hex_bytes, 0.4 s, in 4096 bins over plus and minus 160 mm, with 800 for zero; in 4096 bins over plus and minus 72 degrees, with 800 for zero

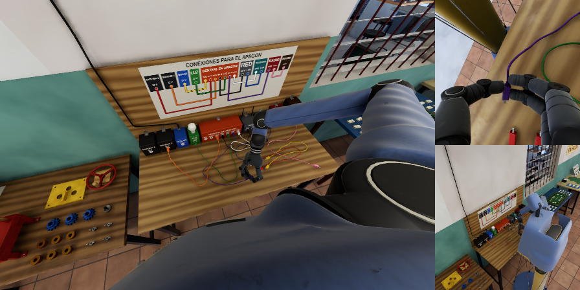R 186 819 338, -9 86 -50, -61 35 71, 5, tips 0 -16 158, 15 10 159, -15 13 160. Base. Head -20 54. Camera 878, 0 81 58, 100 0 0

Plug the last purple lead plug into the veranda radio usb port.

7ED7E67F57D9A719A7FFF800800800800800800800800800801801801800800
